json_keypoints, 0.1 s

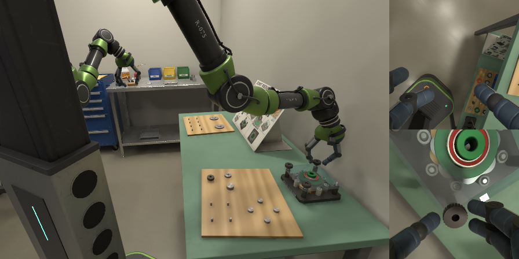R 447 -637 82, -1 12 -99, -7 99 12, 30, tips 0 -24 145, 12 23 147, -12 23 147. L 512 279 307, 18 3 -98, 66 -75 10, 57, tips 0 31 145, 12 -57 147, -12 -29 147. Base. Camera -345 -508 515, 82 40 -41, 42 -91 -3
{"right": {"points": [448.0, -651.1, 201.4, 448.5, -661.9, 79.3, 445.2, -612.3, 85.1], "thumb": [0.0, -24.1, 145.5], "index": [11.5, 23.2, 147.2], "middle": [-11.5, 23.0, 146.5]}, "left": {"points": [491.1, 275.6, 425.3, 537.6, 250.2, 311.0, 486.9, 308.0, 303.6], "thumb": [0.0, 31.0, 145.5], "index": [11.5, -57.4, 146.9], "middle": [-11.5, -29.4, 146.9]}, "base": [0.0, 0.0, 0.000]}

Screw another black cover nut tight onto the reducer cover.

{"right": {"points": [453.3, -648.4, 198.7, 459.9, -659.8, 76.8, 435.3, -615.4, 81.9], "thumb": [0.0, -24.3, 145.4], "index": [11.5, 22.5, 147.0], "middle": [-11.5, 23.3, 146.5]}, "left": {"points": [491.2, 275.7, 425.3, 537.7, 250.1, 311.0, 487.0, 307.9, 303.5], "thumb": [0.0, 31.2, 145.5], "index": [11.5, -57.4, 147.0], "middle": [-11.5, -29.9, 146.8]}}
